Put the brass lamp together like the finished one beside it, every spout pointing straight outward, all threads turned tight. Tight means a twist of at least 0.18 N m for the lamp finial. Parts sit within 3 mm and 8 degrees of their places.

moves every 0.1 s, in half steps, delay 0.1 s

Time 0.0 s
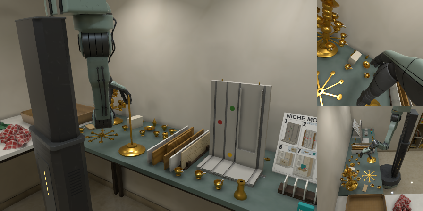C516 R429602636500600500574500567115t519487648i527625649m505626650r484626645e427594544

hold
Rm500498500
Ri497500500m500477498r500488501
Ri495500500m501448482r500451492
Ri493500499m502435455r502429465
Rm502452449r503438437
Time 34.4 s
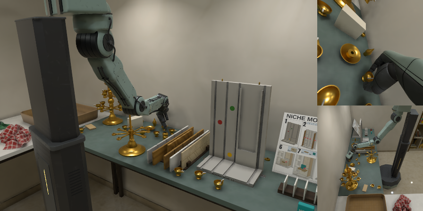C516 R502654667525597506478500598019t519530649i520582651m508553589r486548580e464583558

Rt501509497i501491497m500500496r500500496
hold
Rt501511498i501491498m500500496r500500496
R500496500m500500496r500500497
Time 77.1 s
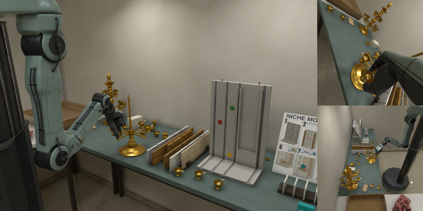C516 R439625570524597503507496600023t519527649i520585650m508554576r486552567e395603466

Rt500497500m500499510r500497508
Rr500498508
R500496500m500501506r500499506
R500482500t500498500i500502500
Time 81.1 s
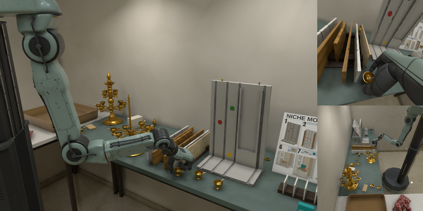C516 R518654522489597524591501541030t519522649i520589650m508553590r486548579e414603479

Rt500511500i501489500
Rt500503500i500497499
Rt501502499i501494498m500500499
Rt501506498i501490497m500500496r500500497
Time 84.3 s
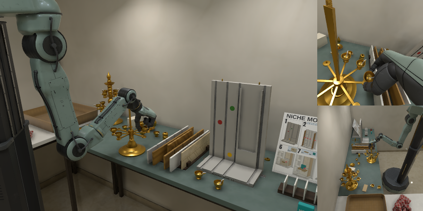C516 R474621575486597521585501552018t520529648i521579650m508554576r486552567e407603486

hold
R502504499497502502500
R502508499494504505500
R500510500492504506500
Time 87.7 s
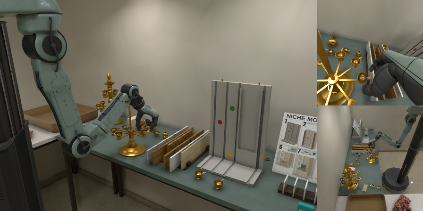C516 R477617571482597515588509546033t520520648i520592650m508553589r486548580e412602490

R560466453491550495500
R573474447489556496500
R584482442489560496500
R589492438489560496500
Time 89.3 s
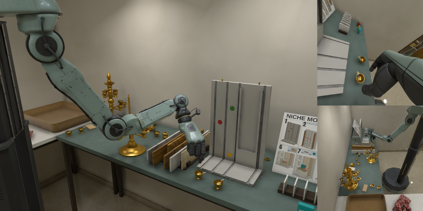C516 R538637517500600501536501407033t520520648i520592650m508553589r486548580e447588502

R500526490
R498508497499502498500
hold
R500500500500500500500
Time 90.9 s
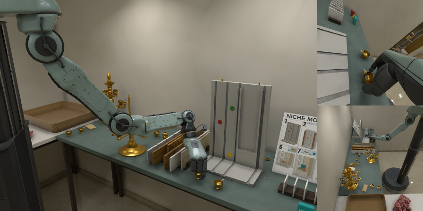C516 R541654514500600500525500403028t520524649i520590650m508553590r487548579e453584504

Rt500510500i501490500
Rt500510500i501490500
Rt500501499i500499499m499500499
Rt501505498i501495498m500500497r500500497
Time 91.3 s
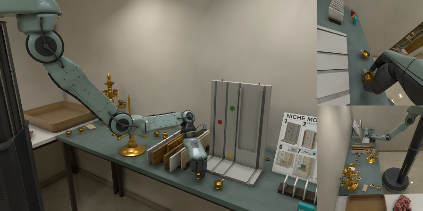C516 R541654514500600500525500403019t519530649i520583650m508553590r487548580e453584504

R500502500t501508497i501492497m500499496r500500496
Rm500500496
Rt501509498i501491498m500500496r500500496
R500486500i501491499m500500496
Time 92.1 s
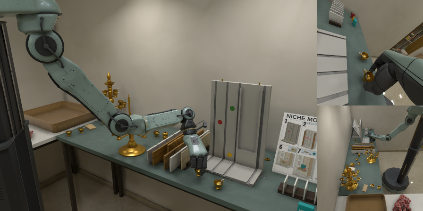C516 R541649515500600500527500404018t519530648i520583650m508553581r487549573e452585504

R487422541502462496500
R476420560500456497500m500501497r500501497
R465424576500454500500
R458430589500454500500
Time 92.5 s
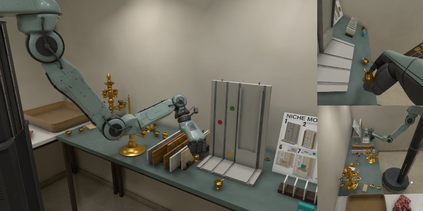C516 R537630525503600502555500416018t519530648i520583650m508553577r487550569e443590504

R452438594498454501500m500501499r500501499
R449446596500456503500
R444452597498458504500
R438458599497460502500
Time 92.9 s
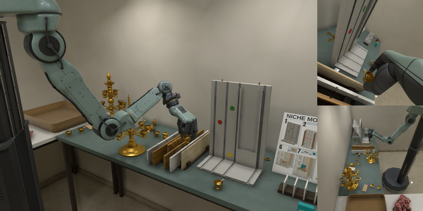C516 R528618543502600502577500437019t519530648i520583650m508554576r487551568e438591508

R437464601497462502500
R436468599498464504500
R433472599498464504500
R429476597497464502500
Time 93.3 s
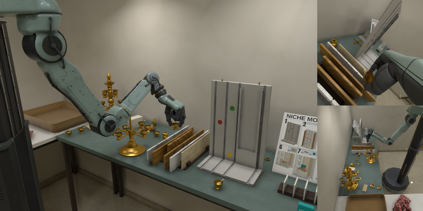C516 R515610565500600499592500462019t519530648i520583650m508554576r487551568e434590515

R425480595497466502500
R422484595497466502500
R421488593498464501500
R417492588498464501500
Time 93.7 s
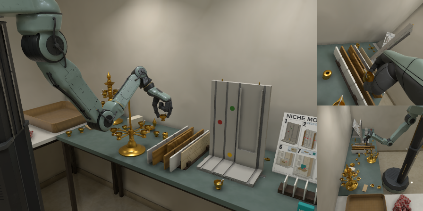C516 R498605587499600495599500488019t519530648i520583650m508554576r487551568e428588524

R412496585498466501500
R408502580500464500500
R403510574501462502500
R399520559502462503500
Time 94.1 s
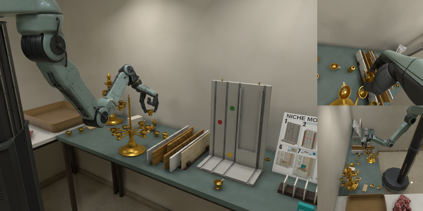C516 R479604606501600493599500516019t519530648i520583650m508554576r487551568e421586530

R397530543505460503500
R406542520508464504500
R424552494509470505500
R449552484509480505500
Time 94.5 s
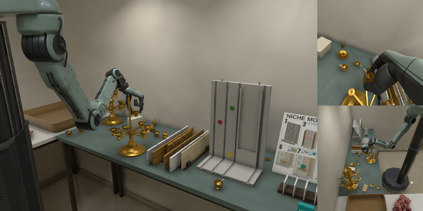C516 R457611617501600496590501543019t519530648i520583650m508554576r487551568e412590526

R476544486505490503500
R495528491502496503500
R499512496
hold
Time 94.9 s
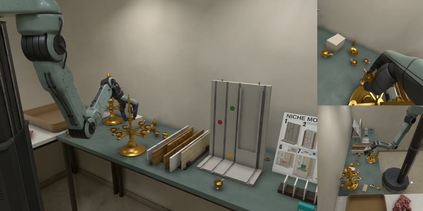C516 R450620614499600500585501552019t519530648i520583650m508554576r487551568e409595517

hold
R502500499
hold
hold
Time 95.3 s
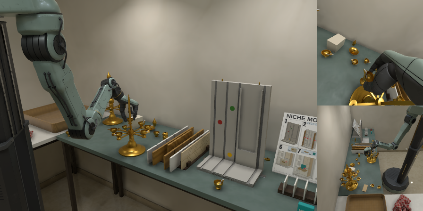C516 R450620614499600500585501552019t519530648i520583650m508554576r487551568e409595517

hold
R502500499
hold
R500500500
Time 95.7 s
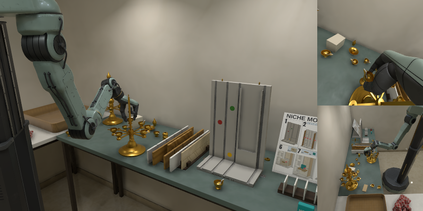C516 R450620614499600500585501552019t519530648i520583650m508554576r487551568e409595517

hold
R500500500
R499504498500500497500
R499508498502498496500
R497508500502498496500
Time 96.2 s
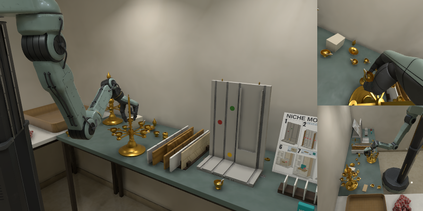C516 R450621614500600501585500552019t519530648i520583650m508554576r487551568e409595516

R499508498502500496500
R500510500
R500510500
R500508500
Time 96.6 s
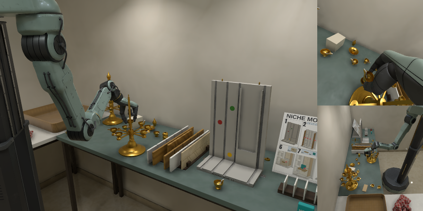C516 R450623614502600502585497553019t519530648i520583650m508554576r487551568e408596514

R500508500
R500510500
R500508500
R500504500
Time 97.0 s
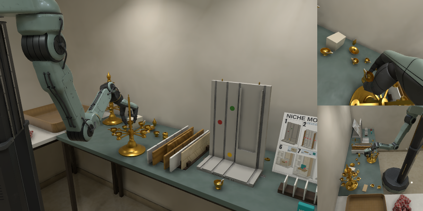C516 R450625614502600502585497553019t519530648i520583650m508554576r487551568e408596514

hold
hold
Rt501506499i501493498
R499498498t500502500i500498500
Rt500499500i500501500
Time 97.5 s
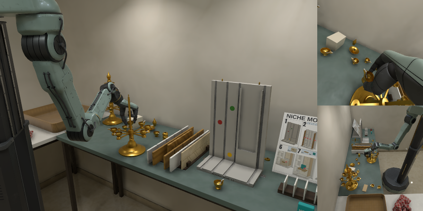C516 R450625614502600502585497553019t520530648i520583650m508554576r487551568e408597514

hold
Rt500499500i500501500
Rt500499500
Rt500496500i500503500
Rt500494500i500505500m500499505r500499504
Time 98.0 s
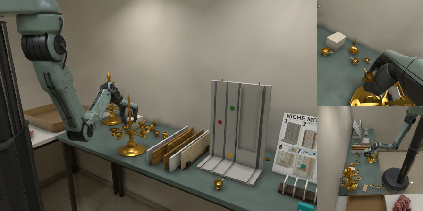C516 R450625614502600502585497553022t519528648i520585650m508554576r487551568e408597514

Rm500499507r500499506
Rm500500507r500499506
Rm500500507r500499507
Rm500499506r500499506
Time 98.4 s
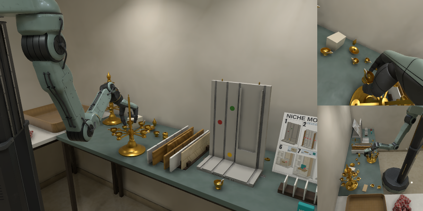C516 R450625614502600502585497553029t519523648i520590650m508554583r487550574e408597514

Rt500499500m500499505r500499505
R500498500m500499503
hold
Rm500500501
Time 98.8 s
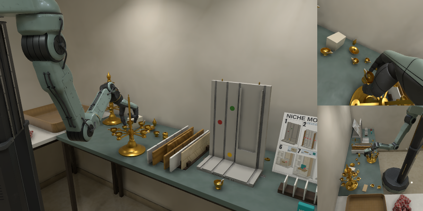C516 R450625614502600502585497553030t519522648i520590650m508552589r487549579e408597514

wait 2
R500484500t500498500i500502500
R500462500
R500436500i500502500
R504416499499500498500
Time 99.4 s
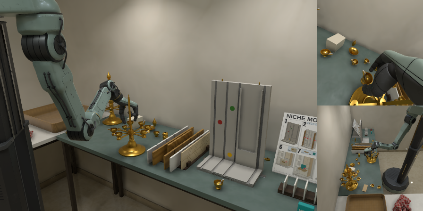C516 R450621614502600502585497553032t519521648i520591650m508552589r487549579e408596515

R519406492496504498500
R539406485493508498500
R564432475489516496500
R586466463488522494500
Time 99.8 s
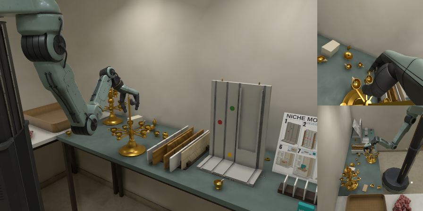C516 R454601612504600500586497550033t519521648i520592650m508552589r487549579e411592523

R597498449486528496500
R603518440486530496500
R602530432486530496500
R598534428489532496500
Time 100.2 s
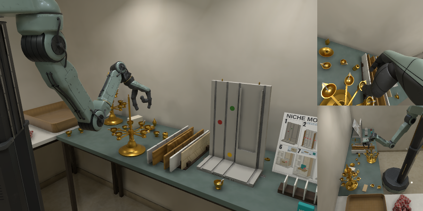C516 R474599601505599489595498533033t519520648i520592650m508552589r487549579e418589526

R595538423490532497500
R591538418490530497500
R587536414492530499500
R583534412493530498500
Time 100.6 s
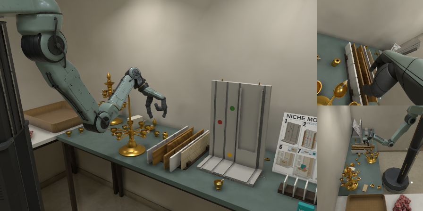C516 R495607583503598480600499509033t519520648i520592650m508552589r487549579e425590521

R582534410494528499500
R579534407494526499500
R579534403496526498500
R576532402497526500500
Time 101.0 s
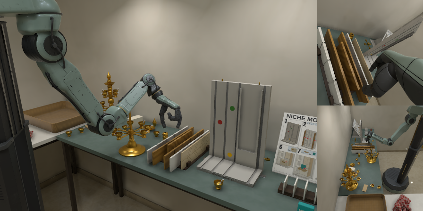C516 R515615560497597476599500485033t519520648i520592650m508552589r487549579e434591514

R573532402497526500500
R573534402499524498500
R572536400499522498500
R570536399499522498500
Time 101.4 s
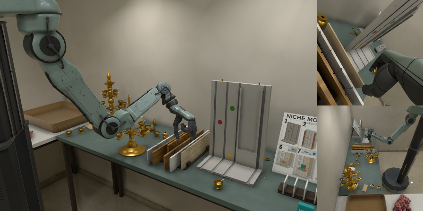C516 R529622541492597476595500468033t519521648i520592650m508552589r487549579e439590509

R569538400499520498500
R569540403500518500500
R569544403502518499500
R568546406500516497500
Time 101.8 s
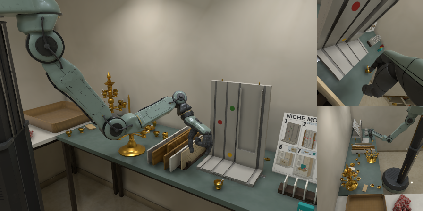C516 R544631518487596477589501454033t519520648i520592650m508552589r487549579e447588502

R560546415499514498500
R551542429499512498500
R537534450500508497500
R524522469
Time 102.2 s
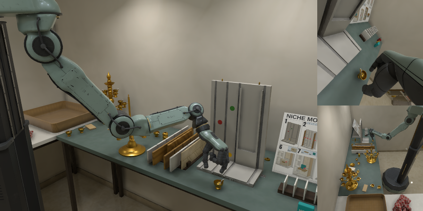C516 R557641499484596479583501444033t519520648i520592650m508552589r487549579e457584497

R512510486500500497500
hold
hold
hold
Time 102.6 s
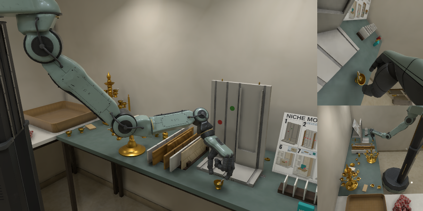C516 R560644495485597479582501442033t519520648i520592650m508552589r487549579e459582495

hold
R500512500
R500522500
R500532500
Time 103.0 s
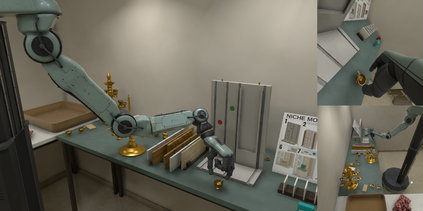C516 R560645495485597479582500443033t519520648i520592650m508552589r487549579e459582495

R501536502t501501500i500498500
R500534500t500504500i500496500
R500526500t500501501i500499500
R500514500t500504501i500497500
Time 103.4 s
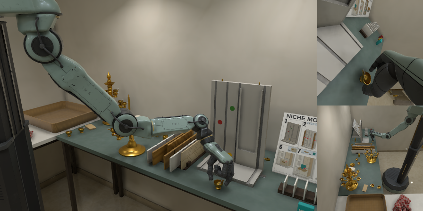C516 R560653495485597479582500442029t519522648i520590650m508552589r487549579e460581496

R500506500t500506500i500494500
Rt500510500i500490500
Rt500511500i501489500
Rt500511500i501489500
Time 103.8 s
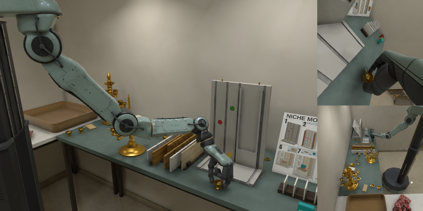C516 R560654495485597479582500442022t519528649i520585650m508552589r487549579e461581496

Rt500502499i500496499
Rt501505498i501493498m500500498r500500498
Rt502509497i502489497m500500496r500500496
Rt501511497i501490497
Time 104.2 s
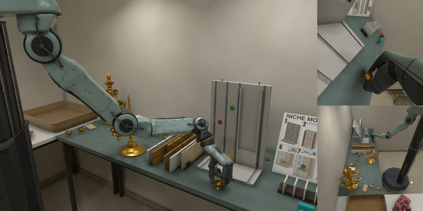C516 R560654495485597479582500442019t519529649i520582651m508552589r487549579e461581496

Rt501513497i501489497m500500496r500500497
R500496500m500500496r500500497
R500482500t501512498m500500496r500500497
R498466501
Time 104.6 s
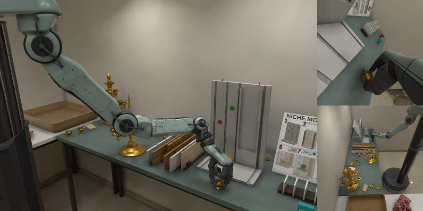C516 R560654495485597479582500442018t520530649i520582650m508553584r487549575e460581496

R491444512498496501500m500500496r500501497
R480428526498492501500
R461424551497484502500m500500496r500501497
R447428575495478504500m500501497r500501497
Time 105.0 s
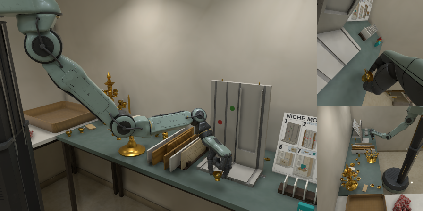C516 R557640499486597478584500446018t520530649i520582650m508553579r487550571e454585497

R438438589494474502500
R436446596495472504500
R436452599495472504500r500501499
R437456601497470502500
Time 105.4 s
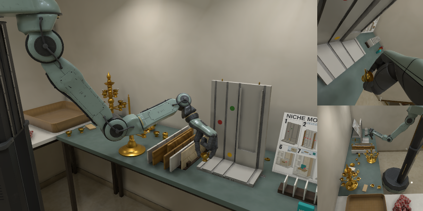C516 R546628516489596472592499462019t520530649i520582650m508554576r487551568e447589501

R435460602497470502500
R435460602498470501500
R435460602498470501500
R432464602500470503500
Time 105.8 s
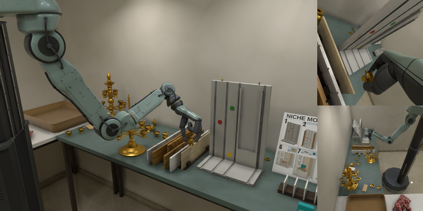C516 R532619538496595468599499484019t520530649i520582650m508554576r487552568e439591507

R432466602500470503500
R431466600498468501500
R428466600500468500500
R426468599501468502500
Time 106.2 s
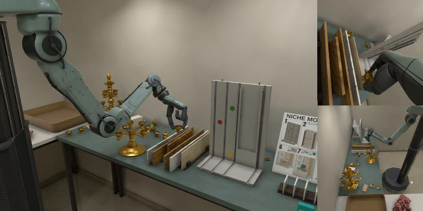C516 R518611560503594467600499507019t520530649i520582650m508554576r487552568e433590514

R423470596501466502500
R421474593501464502500
R415478590502462503500
R412478585502460503500
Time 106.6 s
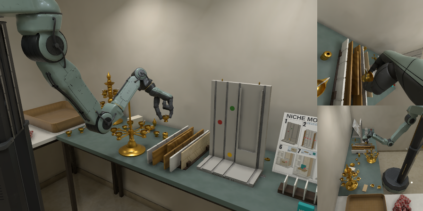C516 R502604581512594469594499533019t520530649i520582650m508554576r487552568e427589521

R404482578504458502500
R399488572504458502500
R393496561502456503500
R389504549504452505500
